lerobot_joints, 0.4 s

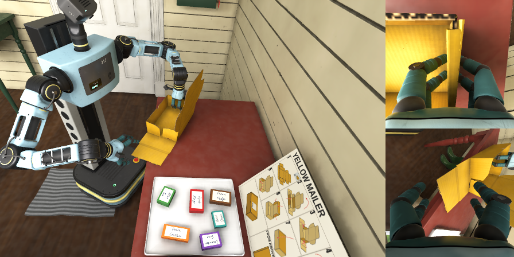R joints 4 52 -2 120 95 -82 -53, 403 -187 844, 9 72 -69, 8 68 73, 86, tips 18 -52 131, 19 51 131, -19 51 131, -19 -51 131. L joints 61 61 -66 117 76 -95 -32, 418 244 798, 0 2 -100, -9 100 2, 3, tips 19 11 129, 19 -8 129, -19 -8 129, -19 11 129. Torso joints 582. Base. Camera 875 -641 1594, -27 67 -69, 90 44 8
{"right_j1.pos": 4.5, "right_j2.pos": 52.5, "right_j3.pos": -2.1, "right_j4.pos": 119.9, "right_j5.pos": 95.3, "right_j6.pos": -82.0, "right_j7.pos": -52.5, "right_grip.pos": 77, "right_thumb_x.pos": 18.5, "right_thumb_y.pos": -51.5, "right_thumb_z.pos": 131.2, "right_index_x.pos": 18.6, "right_index_y.pos": 51.1, "right_index_z.pos": 131.1, "right_middle_x.pos": -18.6, "right_middle_y.pos": 51.1, "right_middle_z.pos": 131.1, "right_ring_x.pos": -18.6, "right_ring_y.pos": -51.2, "right_ring_z.pos": 131.0, "left_j1.pos": 60.5, "left_j2.pos": 61.2, "left_j3.pos": -66.1, "left_j4.pos": 117.3, "left_j5.pos": 75.9, "left_j6.pos": -94.9, "left_j7.pos": -32.3, "left_grip.pos": 3, "left_thumb_x.pos": 18.9, "left_thumb_y.pos": 10.8, "left_thumb_z.pos": 129.3, "left_index_x.pos": 18.6, "left_index_y.pos": -8.3, "left_index_z.pos": 128.7, "left_middle_x.pos": -18.6, "left_middle_y.pos": -8.2, "left_middle_z.pos": 128.8, "left_ring_x.pos": -18.6, "left_ring_y.pos": 10.9, "left_ring_z.pos": 129.4, "t1.pos": 581.8, "forward.pos": 0.0, "left.pos": 0.0, "turn_left.pos": 0.0}

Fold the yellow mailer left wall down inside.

{"right_j1.pos": 4.7, "right_j2.pos": 52.4, "right_j3.pos": -2.2, "right_j4.pos": 119.8, "right_j5.pos": 95.3, "right_j6.pos": -82.1, "right_j7.pos": -52.5, "right_grip.pos": 78, "right_thumb_x.pos": 18.5, "right_thumb_y.pos": -51.8, "right_thumb_z.pos": 131.1, "right_index_x.pos": 18.6, "right_index_y.pos": 51.1, "right_index_z.pos": 131.0, "right_middle_x.pos": -18.6, "right_middle_y.pos": 51.5, "right_middle_z.pos": 131.1, "right_ring_x.pos": -18.6, "right_ring_y.pos": -51.2, "right_ring_z.pos": 130.9, "left_j1.pos": 60.4, "left_j2.pos": 61.1, "left_j3.pos": -66.2, "left_j4.pos": 117.1, "left_j5.pos": 75.8, "left_j6.pos": -94.6, "left_j7.pos": -32.5, "left_grip.pos": 0, "left_thumb_x.pos": 18.8, "left_thumb_y.pos": -7.0, "left_thumb_z.pos": 120.3, "left_index_x.pos": 18.6, "left_index_y.pos": 16.7, "left_index_z.pos": 113.7, "left_middle_x.pos": -18.6, "left_middle_y.pos": 16.8, "left_middle_z.pos": 113.7, "left_ring_x.pos": -18.6, "left_ring_y.pos": -17.1, "left_ring_z.pos": 112.9, "t1.pos": 581.6, "forward.pos": -3.1, "left.pos": 5.1, "turn_left.pos": -1.8}
